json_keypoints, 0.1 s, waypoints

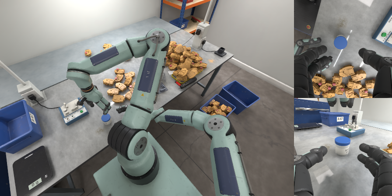R 116 491 67, -73 65 -21, 67 74 0, 80, tips 0 -52 177, 15 50 178, -15 50 178. L 42 557 184, 0 1 -100, -48 88 1, 79, tips 0 52 177, 15 -50 178, -15 -50 178. Camera 16 58 827, 37 47 -80, 78 -62 0
{"right": {"points": [203.2, 412.5, 92.2, 82.5, 453.6, 67.3, 149.0, 527.8, 67.0], "thumb": [0.0, -51.8, 176.6], "index": [15.2, 50.5, 177.6], "middle": [-15.2, 50.3, 177.9]}, "left": {"points": [42.1, 555.7, 303.9, 18.1, 600.1, 184.3, 65.4, 512.9, 183.5], "thumb": [0.0, 51.7, 176.7], "index": [15.2, -49.9, 178.2], "middle": [-15.2, -50.0, 177.7]}}

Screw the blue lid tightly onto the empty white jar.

{"done": true}
